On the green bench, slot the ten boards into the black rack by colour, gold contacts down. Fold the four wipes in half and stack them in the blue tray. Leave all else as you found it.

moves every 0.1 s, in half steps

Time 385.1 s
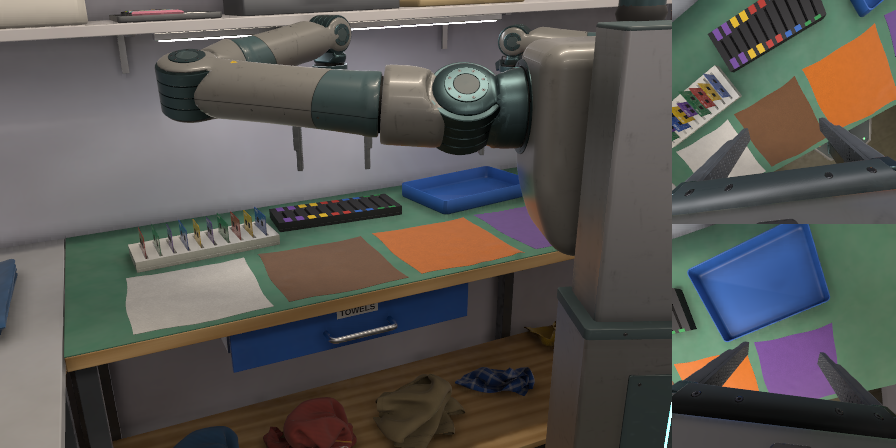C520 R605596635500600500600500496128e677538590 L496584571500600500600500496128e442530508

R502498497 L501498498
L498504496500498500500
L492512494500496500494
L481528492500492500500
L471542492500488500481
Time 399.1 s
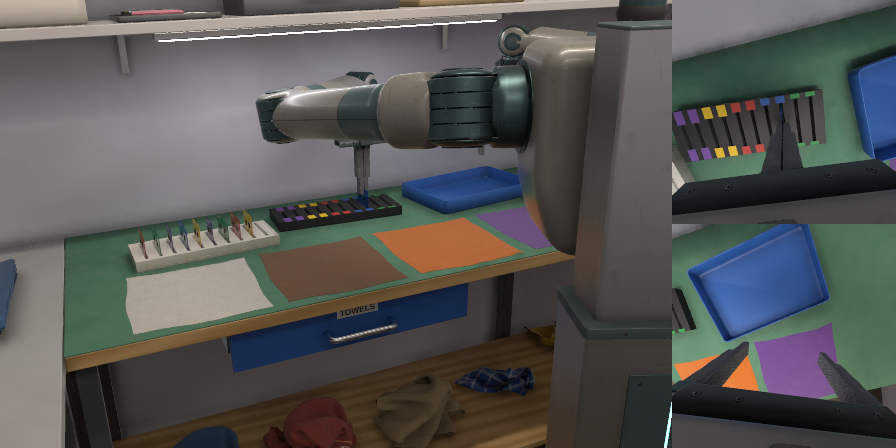C520 R605595635500600500600500496128e676538590 L513619640500600500595500530000e473554565

L501512498
L501514498
L501516498
hold
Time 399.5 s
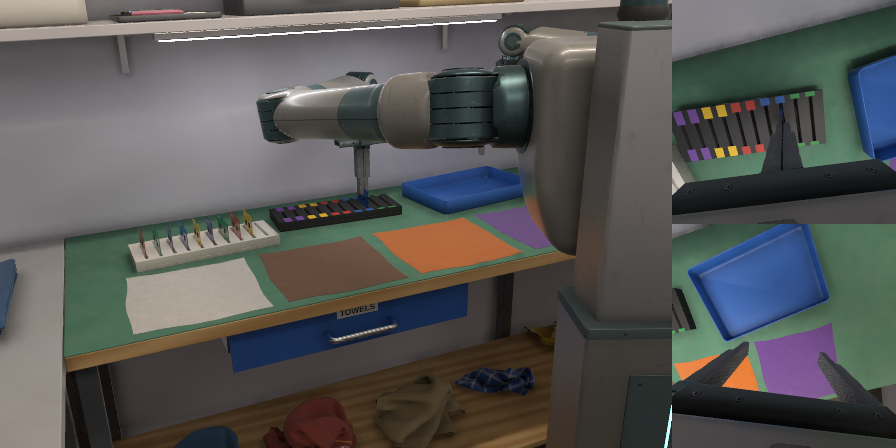C520 R605595635500600500600500496128e676538590 L513619640500600500595500530000e473554565

hold
L502512497
L502506497
L502500497
L502496497
L502494497
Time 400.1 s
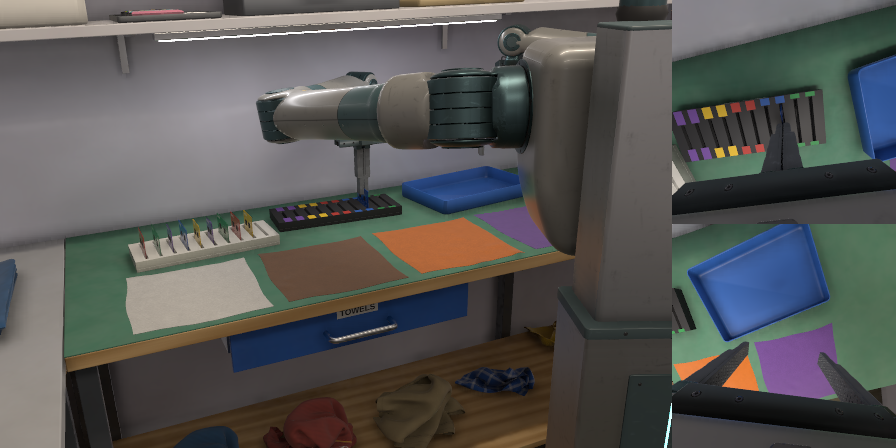C520 R605596635500600500600500496128e676538590 L513619640500600499595500530000e473554565

L502492497
hold
hold
hold
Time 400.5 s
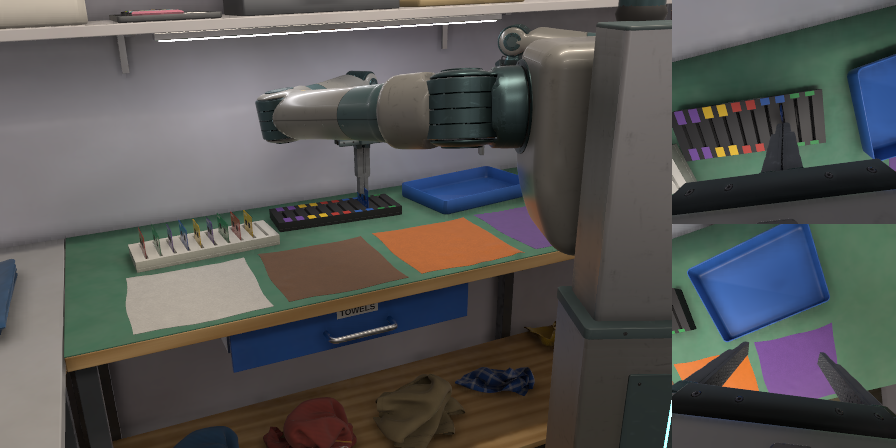C520 R605596635500600500600500496128e677538590 L513619640500600499595500530000e473554565

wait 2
L501498498
L501500498
L501504498
L501506498
L501508498
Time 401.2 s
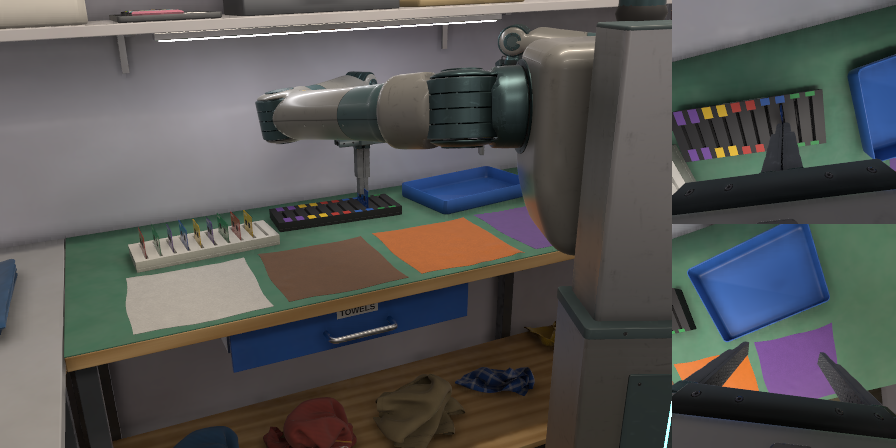C520 R605596635500600500600500496128e677538590 L513619640500600500595500530000e473554565

L501508498
L501510498
L501514498
L501516498
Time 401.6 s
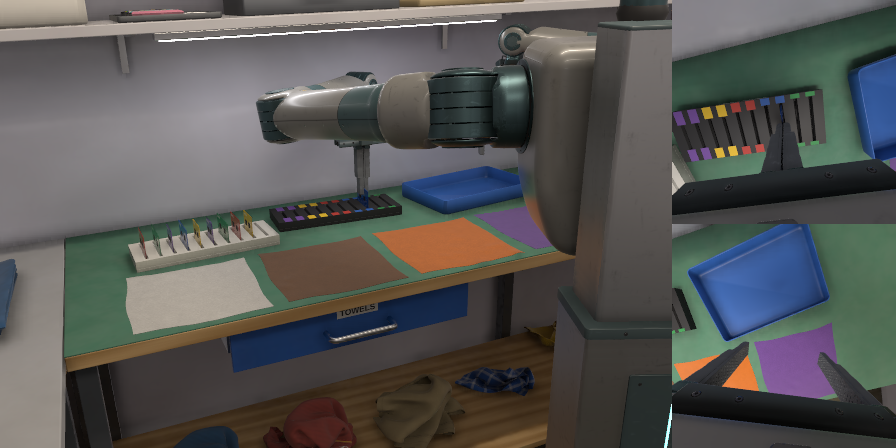C520 R605595635500600500600500496128e676538590 L513619640500600500595500530000e473554565

L502520497
L502522497
L501526498
L501528498
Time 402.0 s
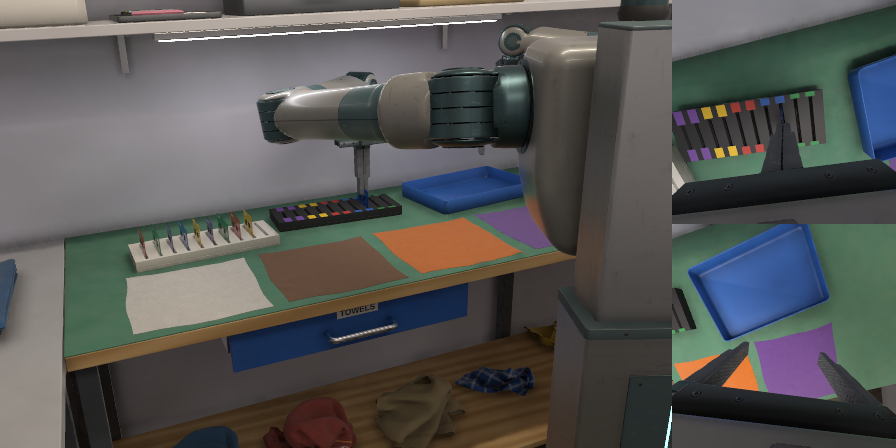C520 R605595635500600500600500496128e676538590 L513619640500600500595500530000e473554565

L501532498
hold
hold
L502524497
L502514497
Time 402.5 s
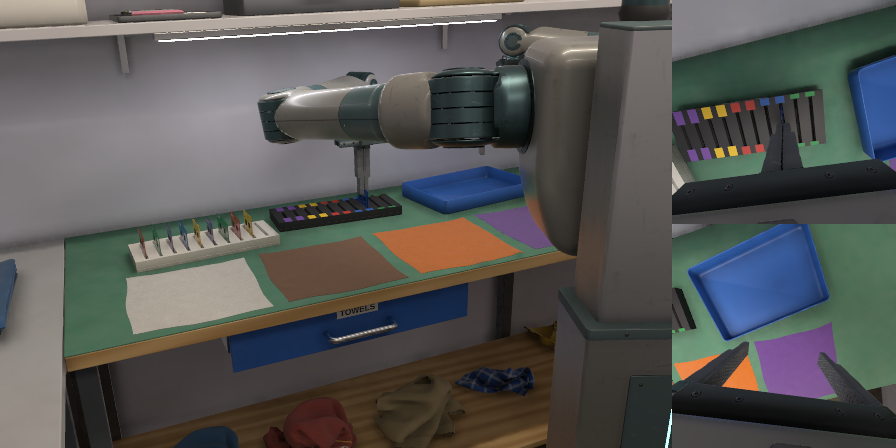C520 R605595634500600500600500496128e676538590 L513619640500600500595500530000e474554565

L502506497
L502500497
L502498497
hold
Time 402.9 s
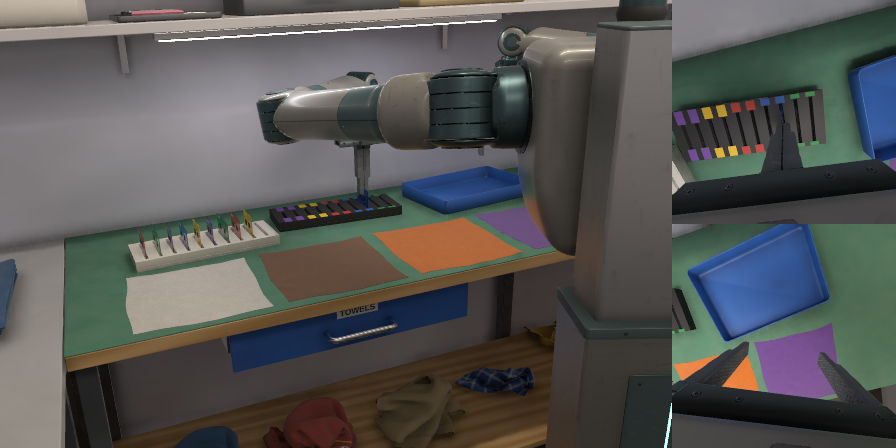C520 R605596635500600500600500496128e676538590 L513619640500600499595500530000e473554565

L502498497
hold
hold
L502498497500500500519
hold
